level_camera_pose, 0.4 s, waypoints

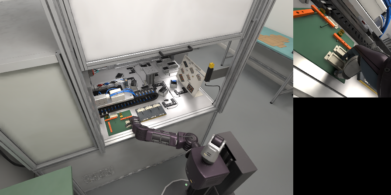R -141 1233 927, 0 100 0, -35 0 94, 23, tips 12 15 104, 13 64 105, 5 37 62, -8 33 55, -18 33 50. Base. Camera 1252, 0 69 72, 100 0 0
R465808482500600500465500594023t500500500i500500500m500500500r500500500l500500500 B500500500

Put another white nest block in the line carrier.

R465808482500600500465500594016t500505500i500496500m501500500l500500501
